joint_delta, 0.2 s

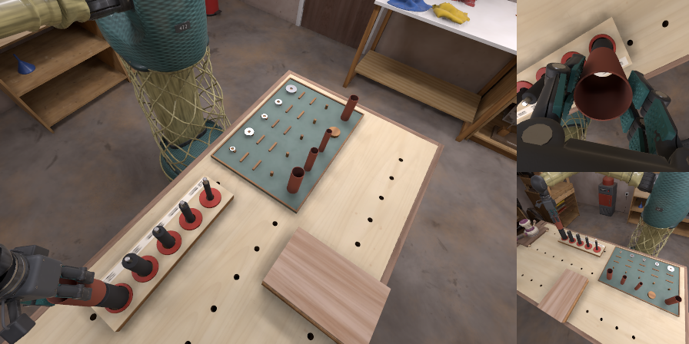R joints 118 60 56 73 -74 -87 -141, 812 -615 1153, -1 0 -100, -50 -87 1, 52. Torso joints 739. Base. Camera 1072 -382 1697, -37 35 -86, 63 78 4

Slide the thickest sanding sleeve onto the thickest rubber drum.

R493501495504500514502498 B500500500
